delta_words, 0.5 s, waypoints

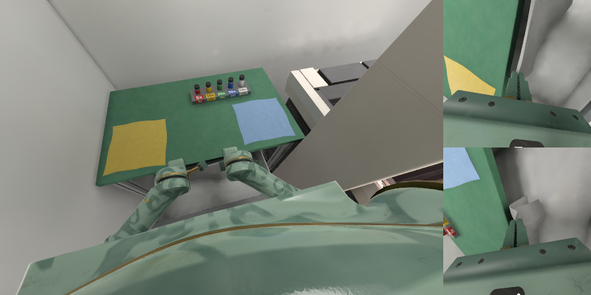R 27 561 238, -10 89 44, 21 45 -87, 2. L -151 563 193, -12 89 43, 22 45 -87, 2. Base. Camera 1352, 0 88 48, 100 0 0

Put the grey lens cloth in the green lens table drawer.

R down 10 tipaway 0 close 2 L down 10 tipaway 0 close 2 B500500500
